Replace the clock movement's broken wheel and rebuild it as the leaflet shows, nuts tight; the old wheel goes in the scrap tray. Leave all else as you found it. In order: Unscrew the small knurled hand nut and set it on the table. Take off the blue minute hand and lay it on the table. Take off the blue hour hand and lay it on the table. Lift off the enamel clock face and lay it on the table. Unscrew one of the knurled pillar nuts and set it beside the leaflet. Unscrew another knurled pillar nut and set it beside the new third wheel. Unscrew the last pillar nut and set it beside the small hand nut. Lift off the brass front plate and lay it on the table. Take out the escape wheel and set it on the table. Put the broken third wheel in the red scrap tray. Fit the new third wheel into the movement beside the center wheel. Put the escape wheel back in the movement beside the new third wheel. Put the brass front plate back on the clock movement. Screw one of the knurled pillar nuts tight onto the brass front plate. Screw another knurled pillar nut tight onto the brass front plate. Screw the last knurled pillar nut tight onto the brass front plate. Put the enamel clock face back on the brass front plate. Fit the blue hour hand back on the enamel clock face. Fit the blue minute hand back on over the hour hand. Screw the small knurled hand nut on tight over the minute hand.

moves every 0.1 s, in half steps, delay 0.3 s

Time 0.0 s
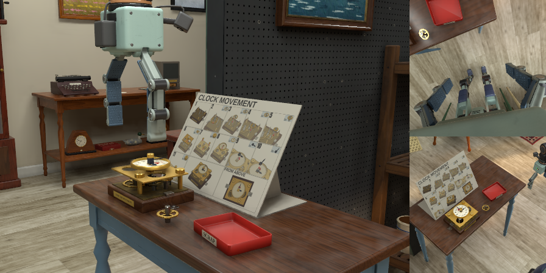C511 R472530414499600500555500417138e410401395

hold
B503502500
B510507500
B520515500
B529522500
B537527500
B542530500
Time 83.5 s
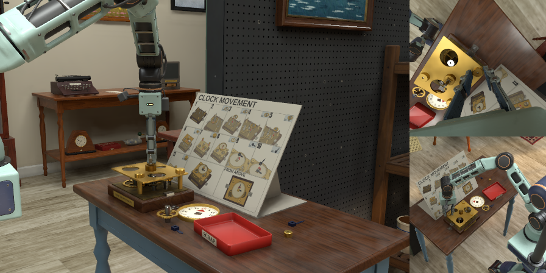C511 R462573556500600501503499600034e459463477

R500498498500610500500
R498500500500608502500
R500502500500610502500
R502500500500612500500
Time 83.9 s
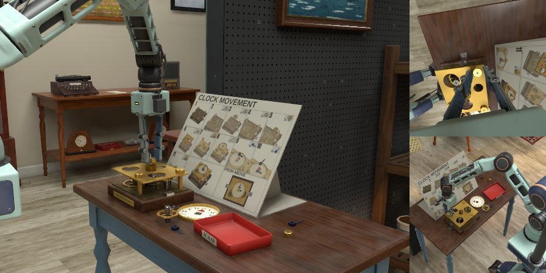C511 R462573556500600500577500564034e452459480

R500500500500608500500
R500498500500608500500
R500500500500610502500
R500500500500610502500e476494514
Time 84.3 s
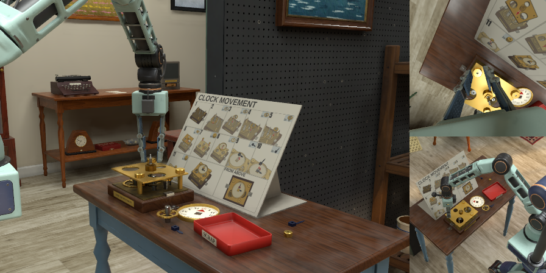C511 R462573556500600500599500486034e446455484

R500500500500610500500
R500500500500610500500
R498500500500610500500
R500500500500610502500
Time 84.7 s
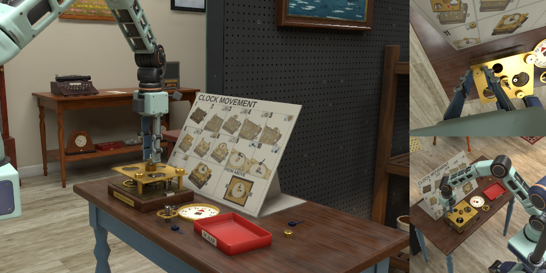C511 R462573556500600500563500423034e439453487

R500500500500608502500
R502500500500610500500
R500500500500610500500e474498514
R498500500500610500500
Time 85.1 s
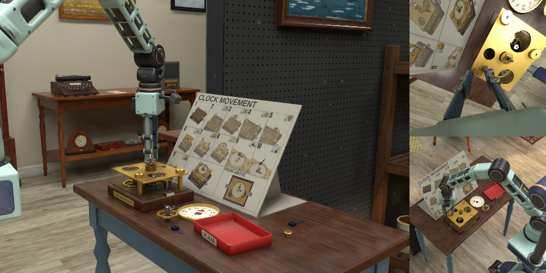C511 R462573556499600500474500403034e432452491

R500500500500610500500
R500500500500610500500
R500500500500602502486
R500500500500562500500
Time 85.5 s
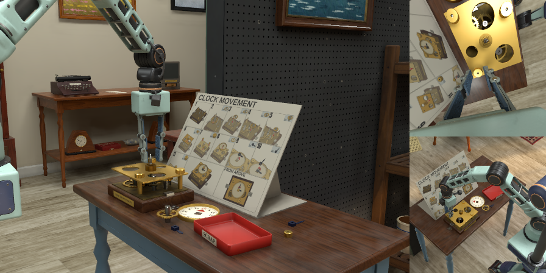C511 R462573556500600500410500456034e426451494

R500500500500522500500
hold
R500500500500492500500
R500500500500452500500
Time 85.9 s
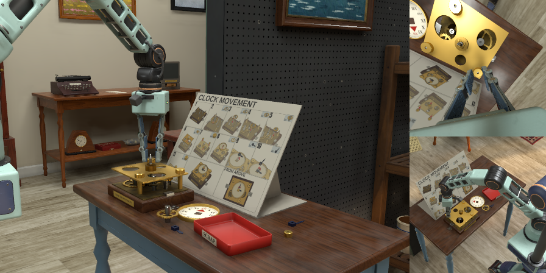C511 R462573556500600500401500514025e420452497

R500500500500410500500
R500500500500392498500
R500500500500390498500
R500500500500390500500e537500480
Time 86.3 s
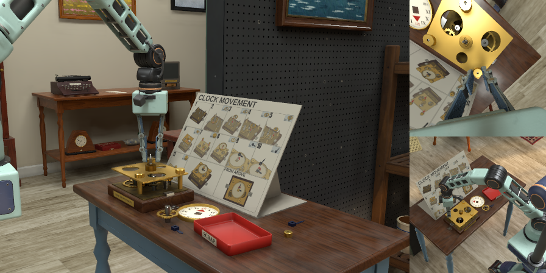C511 R462573556500600500401500489024e421452497

R500500500500392500500
R500500500500390500500
R500500500500392500500
R500500500500392500500
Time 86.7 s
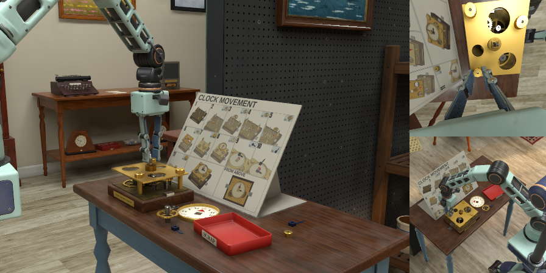C511 R462573556500600500442500418024e428451493

R500500500500390500500
R500500500500388500500
R500500500500390500500
R500500500500390500500
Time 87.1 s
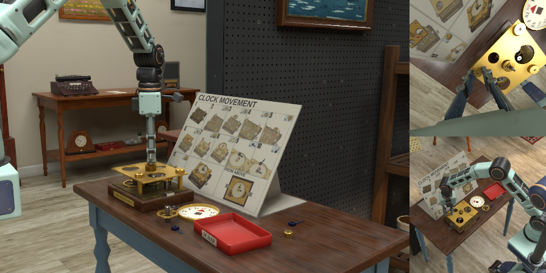C511 R462573556500600500522500403024e434452490

R500500500500390498500e536512482
R500500500500392498500
R500500500500388500500
R500500500500390500500
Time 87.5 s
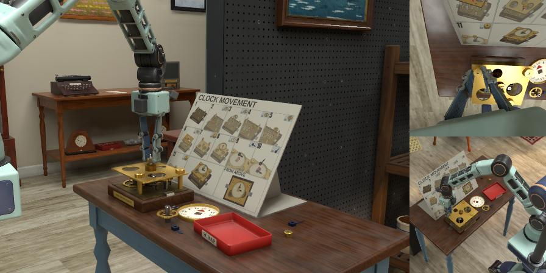C511 R462573556500600500588500452025e441453486

R500500500500392500500
R500500500500390498500
R500500500500388498500
R500500500500388500500
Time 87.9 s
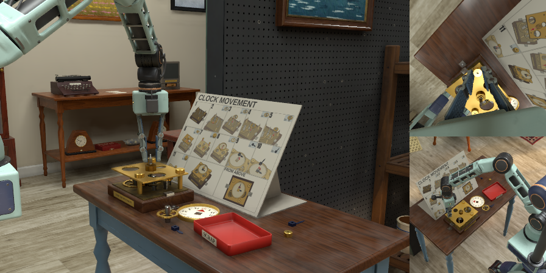C511 R462573556500600500594500534024e448456482

R500500500500392500500e534524482
R500500500500392500500
R500500500500390500500
R500500500500388500500
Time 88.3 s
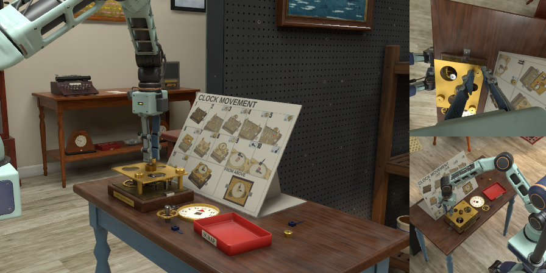C511 R462573556500600500537500593025e454460479

R500500500500398500500
R500500500500436500500
R500500500500480500500
hold
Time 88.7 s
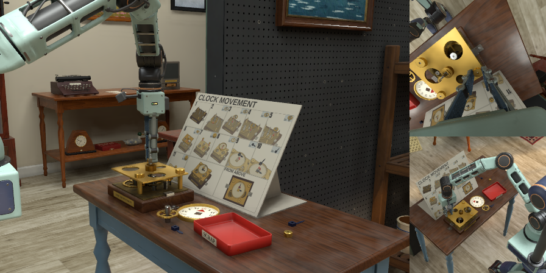C511 R462572556500600500465500594025e460465476

hold
R500500500500500500510
R500500500500500500509
hold
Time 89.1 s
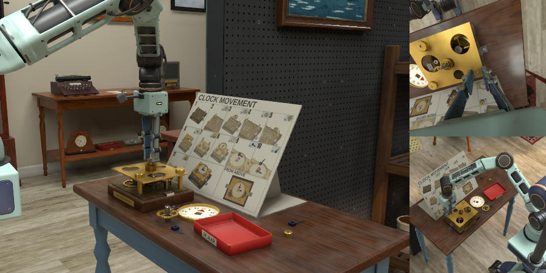C511 R462572556500600500440500580024e462467475

hold
R500500500500526500500
R500500500500572500500e488486504
R498500500500602500500
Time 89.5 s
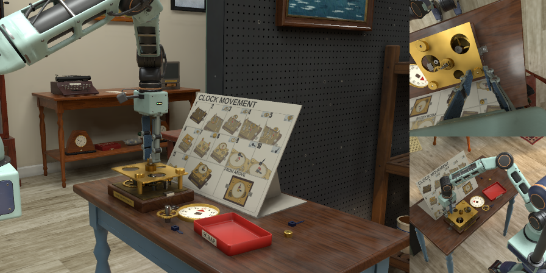C511 R462572556500600500440500580034e462467475

R500500500500612502500
R500498500500614502500
R502500498500616500500
R498500500500614500500
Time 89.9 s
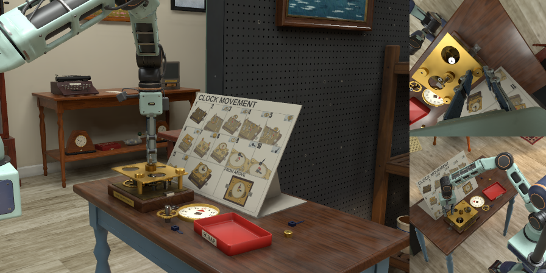C511 R462573556500600500493500600034e460464477

R498500500500612500500
R500500500500614500500e474486512
R500500500500612502500
R502500500500616502500
